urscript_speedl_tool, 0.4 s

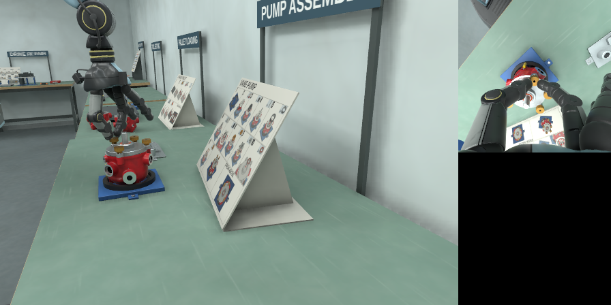R -317 192 889, 1 100 0, 40 -1 92, 8, tips 0 -17 176, 30 126 155, 0 15 178, -30 126 155. Base. Camera 338, -1 28 96, 100 2 0

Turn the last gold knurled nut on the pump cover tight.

speedl(in_tool([0.000, 0.000, 0.001, 0.00, 0.01, -1.71]), a=5)
rq_move(240)
set_thumb([0.000, 0.000, 0.000])
set_index([0.000, 0.000, 0.000])
set_middle([0.000, 0.000, 0.000])
set_ring([0.000, 0.000, 0.000])
set_base([0.000, 0.000, 0.000])
